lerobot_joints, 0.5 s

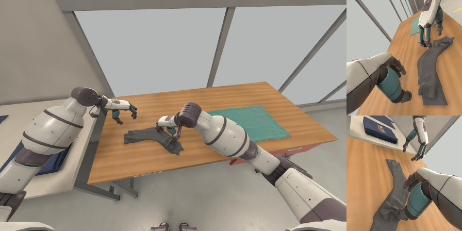R joints 49 32 -53 123 43 -76 10, 523 37 918, 0 -1 -100, 56 83 -1, 73, tips 21 11 153, 30 105 155, 6 105 154. L joints 35 49 -16 111 71 -75 -25, 612 284 950, 1 -1 -100, -59 81 -1, 59, tips 21 -18 153, 30 -98 155, 6 -98 154. Torso joints 527. Base. Head 0 49. Camera 157 0 1499, 66 0 -75, 0 -100 0
{"right_j1.pos": 49.1, "right_j2.pos": 32.2, "right_j3.pos": -52.5, "right_j4.pos": 123.2, "right_j5.pos": 42.6, "right_j6.pos": -75.8, "right_j7.pos": 10.3, "right_grip.pos": 61, "right_thumb_x.pos": 21.1, "right_thumb_y.pos": 11.5, "right_thumb_z.pos": 153.2, "right_index_x.pos": 29.8, "right_index_y.pos": 104.9, "right_index_z.pos": 154.7, "right_middle_x.pos": 5.5, "right_middle_y.pos": 105.1, "right_middle_z.pos": 154.4, "left_j1.pos": 34.6, "left_j2.pos": 48.8, "left_j3.pos": -16.1, "left_j4.pos": 111.4, "left_j5.pos": 71.1, "left_j6.pos": -75.3, "left_j7.pos": -25.3, "left_grip.pos": 50, "left_thumb_x.pos": 21.3, "left_thumb_y.pos": -18.2, "left_thumb_z.pos": 153.3, "left_index_x.pos": 30.0, "left_index_y.pos": -97.7, "left_index_z.pos": 154.5, "left_middle_x.pos": 5.9, "left_middle_y.pos": -98.3, "left_middle_z.pos": 154.5, "t1.pos": 526.8, "forward.pos": 0.0, "left.pos": 0.0, "turn_left.pos": 0.0, "pan.pos": 0.0, "tilt.pos": 48.7}

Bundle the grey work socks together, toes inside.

{"right_j1.pos": 56.3, "right_j2.pos": 26.7, "right_j3.pos": -55.6, "right_j4.pos": 112.2, "right_j5.pos": 54.9, "right_j6.pos": -73.2, "right_j7.pos": -7.4, "right_grip.pos": 63, "right_thumb_x.pos": 21.2, "right_thumb_y.pos": 10.2, "right_thumb_z.pos": 153.1, "right_index_x.pos": 29.7, "right_index_y.pos": 105.9, "right_index_z.pos": 154.6, "right_middle_x.pos": 5.6, "right_middle_y.pos": 106.2, "right_middle_z.pos": 154.4, "left_j1.pos": 46.3, "left_j2.pos": 45.8, "left_j3.pos": -17.4, "left_j4.pos": 100.8, "left_j5.pos": 65.0, "left_j6.pos": -77.8, "left_j7.pos": -15.9, "left_grip.pos": 50, "left_thumb_x.pos": 21.4, "left_thumb_y.pos": -17.8, "left_thumb_z.pos": 153.3, "left_index_x.pos": 30.0, "left_index_y.pos": -98.0, "left_index_z.pos": 154.6, "left_middle_x.pos": 5.9, "left_middle_y.pos": -98.4, "left_middle_z.pos": 154.4, "t1.pos": 526.7, "forward.pos": 0.0, "left.pos": 0.0, "turn_left.pos": 0.0, "pan.pos": 0.0, "tilt.pos": 48.7}
